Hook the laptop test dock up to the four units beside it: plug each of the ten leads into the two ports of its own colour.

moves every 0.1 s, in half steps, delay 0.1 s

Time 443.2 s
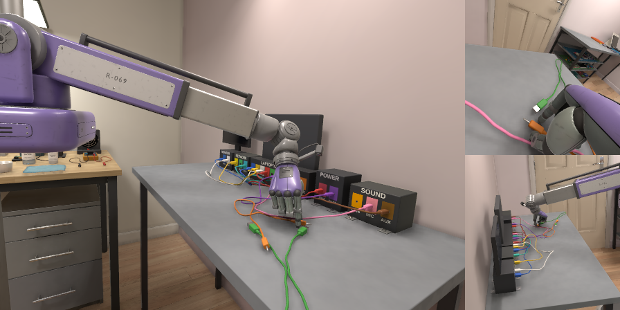C508 R541558390522597496468504405003t516532622i515564622m506536587r492531579l481532571e512502416

Rt497501500i500498500
Rt499505500i501495499
R498500499
Rt500505500
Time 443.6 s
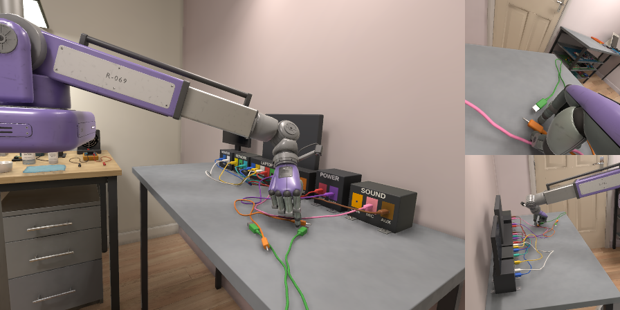C508 R541558390522597496468504405000t515533622i516561622m506536587r492531579l481532571e511502416

Rt500505500i500503501
Rt500505498i499502501r500500499l501500499
Rt501516493i501490497m500499496r500499496l501500497
Rt503526488i504476492m500498496l502499496
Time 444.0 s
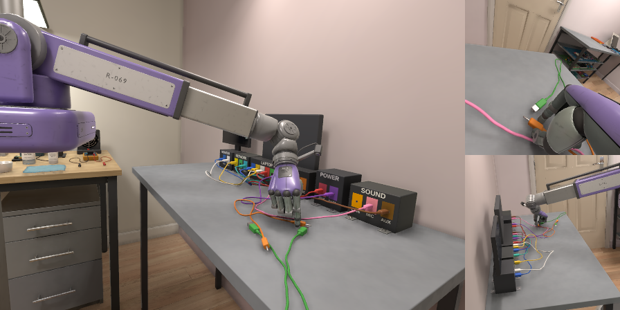C508 R541558390522597496468504405000t516538622i516563622m506536587r492531578l482532570e511502416

Rt503526487i505474490m500498496r500499496l502499496
Rt502518493i502482495m500498496r500499496l502500496
Rt501510496i498490497m500498496r500499496l502499496
Rm500498496r500499496l501499496
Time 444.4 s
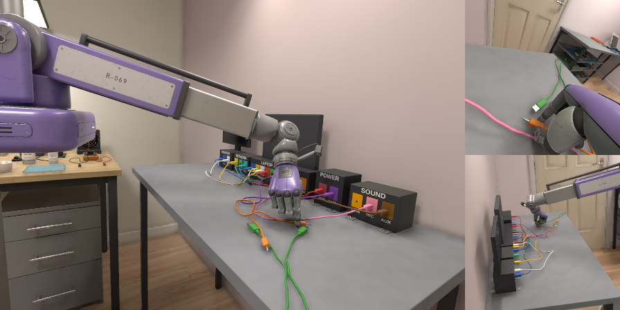C508 R541558390522597496468504405000t515541621i516561622m506535583r492530574l483531565e511502416

Rt502513496i502488497m500499496r500499496l501499496
Rm501499496r500499496
R499492497m501499496r500499496l500500497
R500480496t502516494i501485496m501499496r500499496
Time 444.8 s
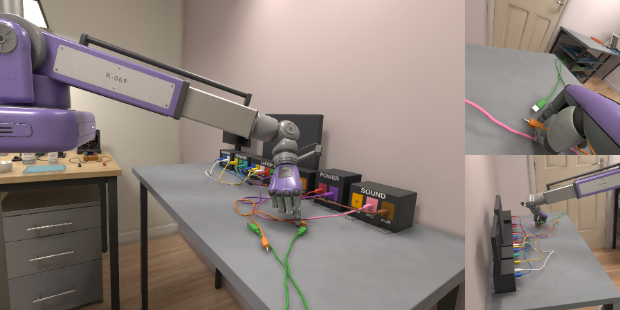C508 R541558390522597496468504405000t515540622i517561622m507534579r492529570l484530560e511502416

R498468485t502515495i501488497m500499496r500499496
R490460468m500499496r500500496l500501499
R482458465502492501500m500499496l500501499
R481462481502478501500m500499496l500501499
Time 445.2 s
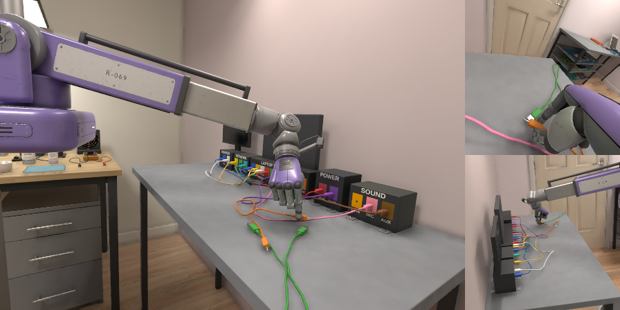C508 R540552386522598497468504405000t514539623i516560622m507533575r492528566l483530558e511497413

R483470504499468502500
R487476520497464501500m500499496r500501498
R491480530498462499500
R492482532500462500500
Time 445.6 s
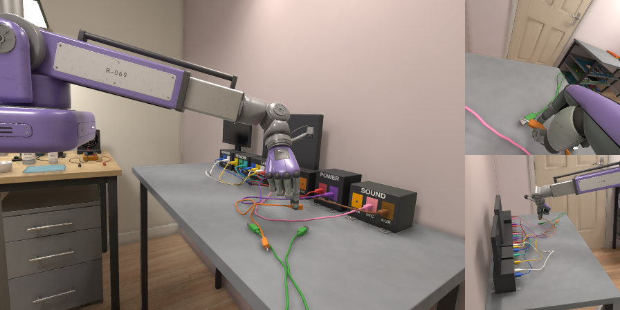C508 R537546388521598501489503401000t514539623i516560622m507532571r492529565l483531557e502492411

R492484535501464498500
R495484539501464498500
R496486545500464500500
R496486552500462500500
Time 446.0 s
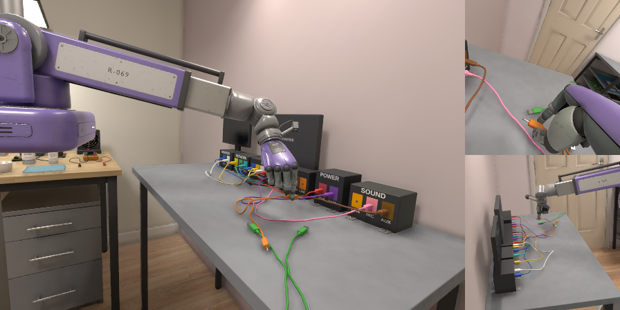C508 R536543396520598507515503401000t514539623i516560622m507532571r492529564l483531557e494489414

R499490566500464500500
R501496581501466498500
R507502591503470499500
R511508599503474499500t503518492i502485496m500500499
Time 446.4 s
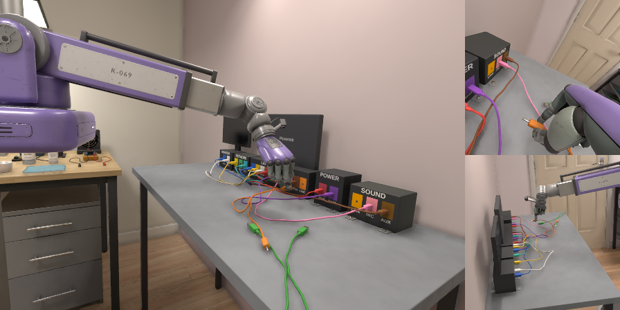C508 R536541410518598511539503408000t514539623i516560622m507532571r492529564l483531557e489487421

R519512594500484500500t503521491i502483495
R524514586501494498500t504523489i503480493
R526514568t503521490i503482494r499500498l501500500
R521512549503504499500t504523489i504480493
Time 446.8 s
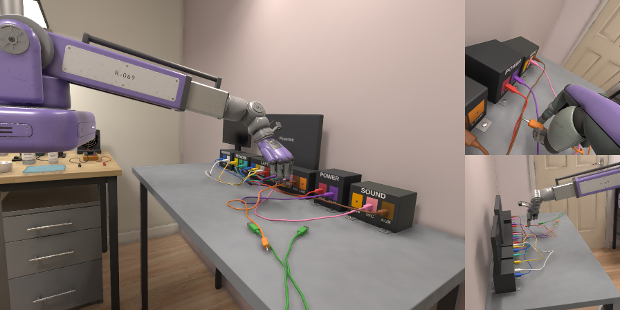C508 R540544429518598513548503412000t514540623i516560622m507532570r492529564l483531557e491490435

R515508528t504525488i504476492
Rt503517493i502483495
Rt504513495i498487496
Rt506514495
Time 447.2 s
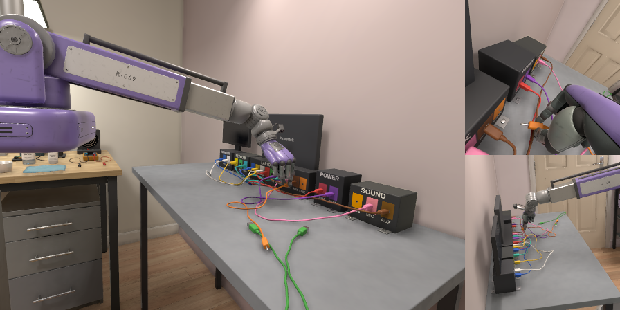C508 R543546434518598513546504411000t512540622i518560622m507533570r492529564l483531556e495491441

Rt506515494i500489497
Rr500500499
hold
hold
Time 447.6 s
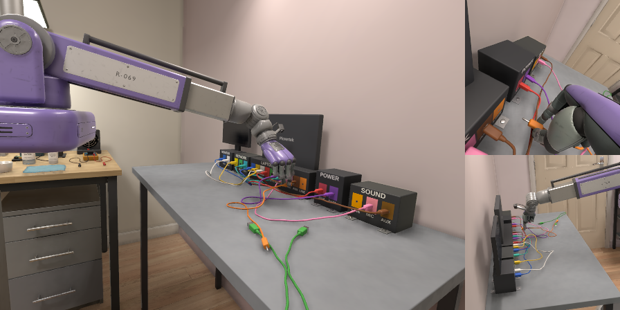C508 R543546434518598513546504411000t515538623i516560622m507533570r492529564l483531556e495491441

R508500505500502500500
R517504511
R524504518
R524504518
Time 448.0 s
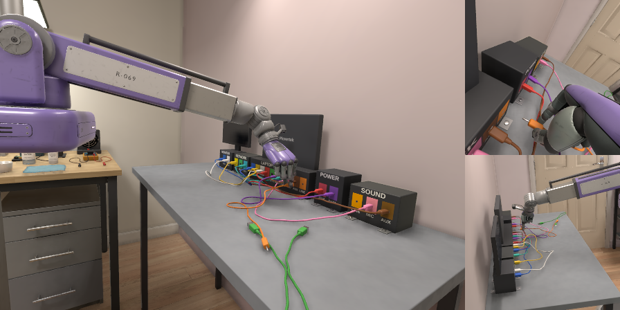C508 R545546436518598513545504411000t515538623i516560622m507533570r492529564l483531556e497492443

R522504514499502502500
R515502510
R508500505
hold
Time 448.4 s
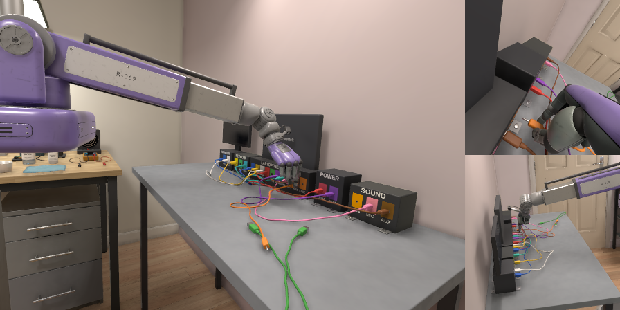C508 R549547439517598512544504410000t515538623i516560622m507533570r492529564l483531556e502493446

hold
hold
R502498501502496497500
R507498504504492493500
R510498504
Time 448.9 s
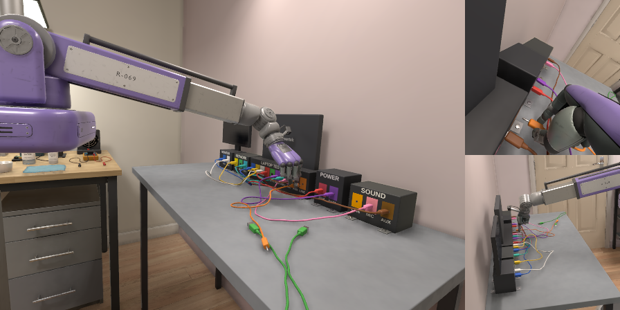C508 R550547439518598513545504411000t515538623i516560622m507533570r492529564l483531556e502493446

R508498503
R506498501501500498500
R505498503
R505498503
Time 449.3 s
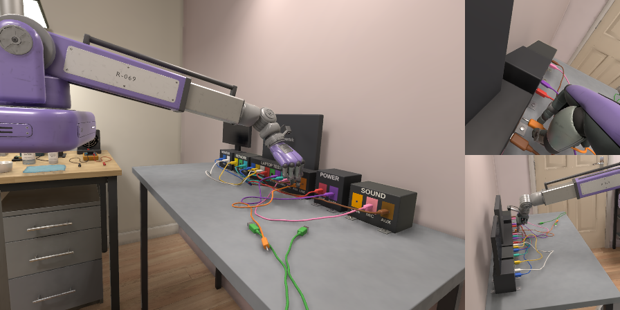C508 R552547440520597515548504412000t515538623i516560622m507533570r492529564l483531556e503493446

R504498500
hold
hold
R500498500
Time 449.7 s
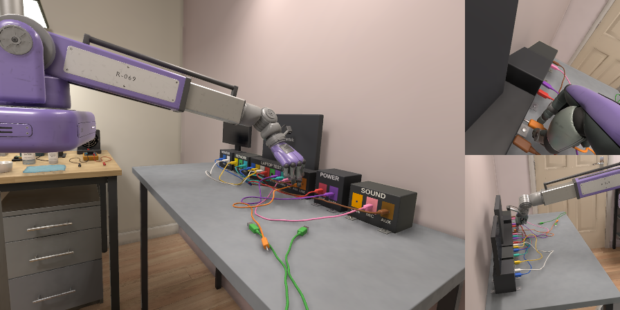C508 R552547441520597515548504412000t514539623i516560622m507533570r492529564l483531556e503493446

hold
Rt503518493i502488497
Rt504524489i503481494
Rt505528486i504477491
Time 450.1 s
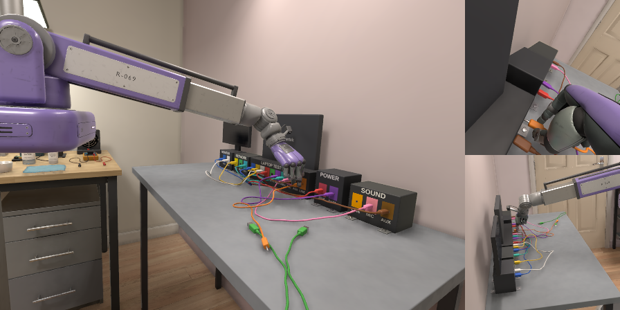C508 R552547441520597515548504412000t514539623i516560622m507533570r492529564l483531556e503493446

Rt504520491i503485495
R503500502t504518492i502487496
R507500504500502500500t504520491i502482494
R507500507t505522490i503477492
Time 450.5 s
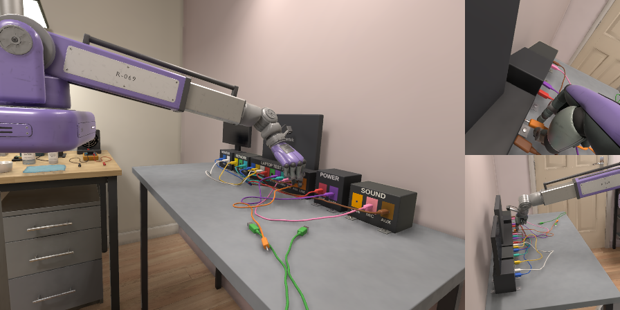C508 R553547441520597515547504412000t513541622i516561622m507533570r492529564l483531556e504493446

R507498507500502500500t506524488i504474490
R506500506t507527486i505471489
R507500507502502501500t508530483i506468486
R508500510t508530483i505466485
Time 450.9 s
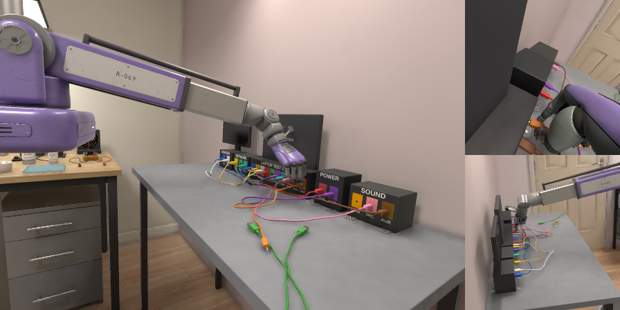C508 R554547442520597514546504411000t513541622i517561622m507533570r492529564l483531556e505494448

R510500511
R511500509501502498500
R511500509
hold
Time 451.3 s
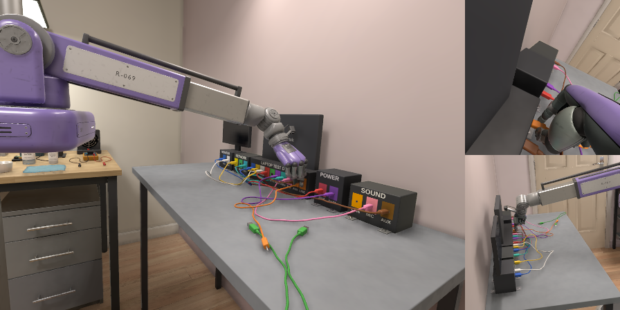C508 R555547442520597514544504410000t510542621i516561622m507533570r492529564l483531556e507493449

Rt512530483
hold
hold
R501502503t511526487i505472490
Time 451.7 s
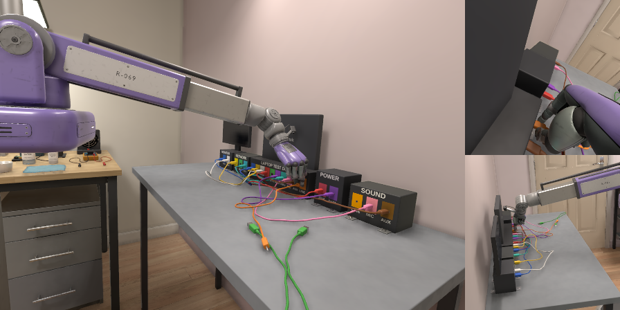C508 R555547443520597514544504410000t511542621i516561622m507533570r492529564l483531556e507493449

R497502498t510522489i504476491
R493500496t510520491i504479493
R492500495t508519492i502481494
Rt506517493i500482494
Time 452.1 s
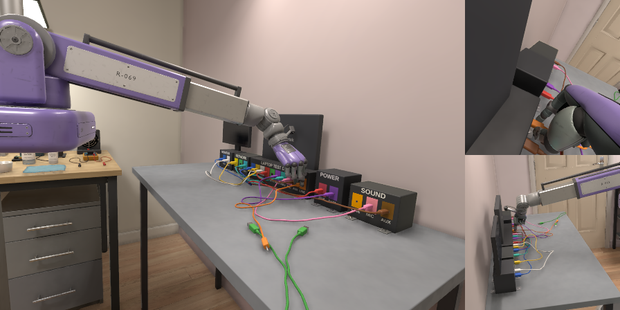C508 R554547442520597515544504410000t515541622i520561622m507533570r492529564l483531556e506493449

Rt504514494i499485495
Rt505516494
hold
Rt505515494
Rt502508497i500493498
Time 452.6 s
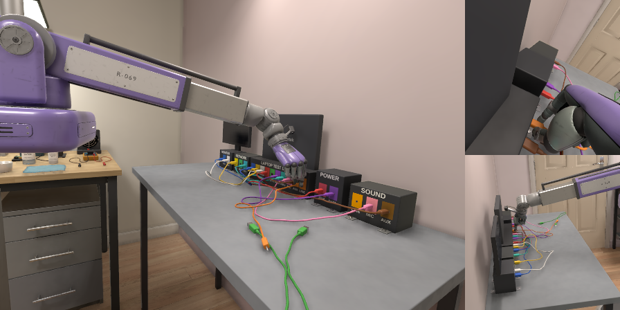C508 R554548442520597515545504411000t515540623i517561622m507533570r492529564l483531556e506493448

R499500497t500500499i501500500r500500501l501500500
Rt500499500i500501500r500499500l500499500
R500500500r500500499l500500501
R502498501t501500500i500501500r500500499l500501500
R500496500t500499500i500501500l500501500
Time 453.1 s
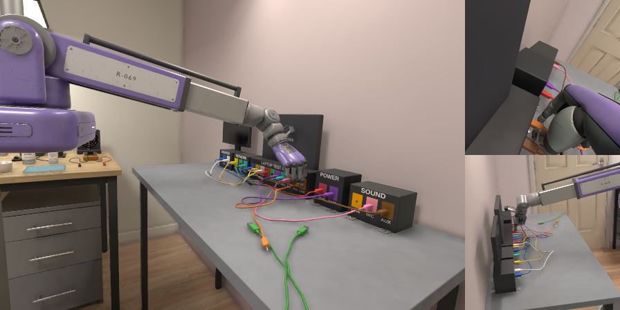C508 R554548442520597515545504411000t515538623i517563622m507532570r492528564l483530556e506494448

R495484497i500502500
R486466492
R469456478500504500500i500501500
R446458459500512500500t500497499i499502500m500500503r500500504l500501504
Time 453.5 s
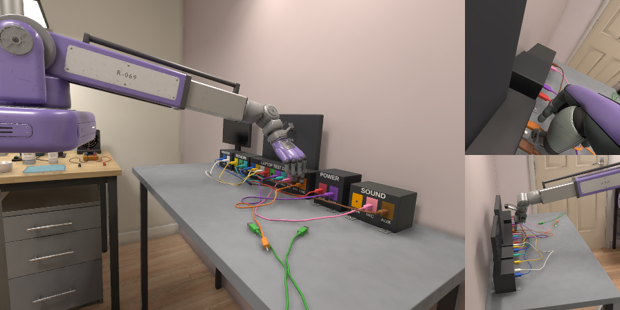C508 R553544442520597515545504411000t515537623i517565622m507532570r492529564l482531556e505491448

R440470446500522500500t500494500i499503501m500502511r499501509l500500506
R449484442499532502500t500494500m500501508l500500508
R464496444499538502500t500496500m500500508r499502509l500500510
R472502447499540502500i499499500m499502507r500502506l500501509
